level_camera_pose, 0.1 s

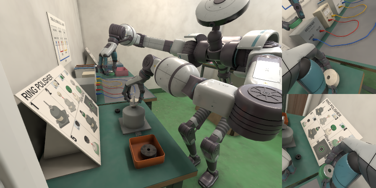R -189 171 793, 0 100 1, -53 1 -85, 43, tips 22 24 153, 34 88 155, 9 88 154. L -38 329 737, 0 100 1, 92 0 -39, 48, tips 22 -23 153, 30 -91 155, 6 -91 155. Camera 373, 0 37 93, 100 -1 0
R453543448500600501447501415043t500500500i500500500m500500500 L491582434500600501592500461048t500500500i500500500m500500500

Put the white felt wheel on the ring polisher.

R453543448500600501447501415028t501515497i499491498m500494498 L491572431500600500593500463033t501485498i500510498m500505499
